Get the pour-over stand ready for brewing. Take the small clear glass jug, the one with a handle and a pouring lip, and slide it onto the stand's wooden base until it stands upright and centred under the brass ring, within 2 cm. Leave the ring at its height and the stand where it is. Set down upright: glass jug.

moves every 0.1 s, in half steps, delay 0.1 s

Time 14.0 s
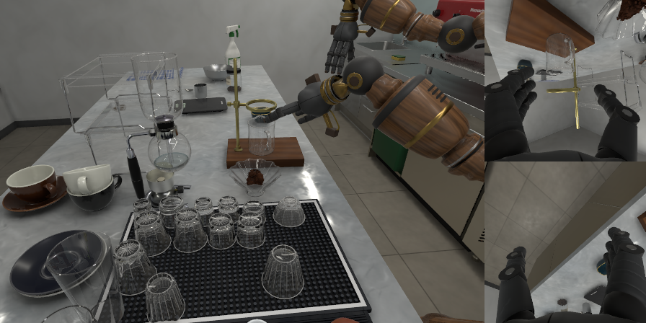C530 R588563529500600500435500424126t500425645i523574647m500574647r477574647e650533476 L525573434445558560422489439096t500558645i523444647m500444647r477444647e617573347

hold
hold
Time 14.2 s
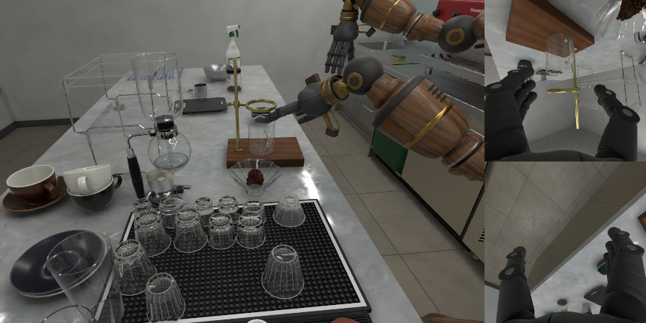C530 R588563529500600500435500424126t500425645i523574647m500574647r477574647e650533476 L525573434445558560422489439096t500558645i523444647m500444647r477444647e617573347

hold
hold
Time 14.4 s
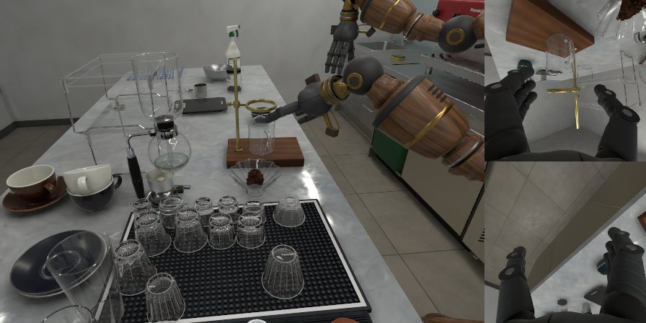C530 R588563529500600500435500424126t500425645i523574647m500574647r477574647e650533476 L525573434445558560422489439096t500558645i523444647m500444647r477444647e617573347

done
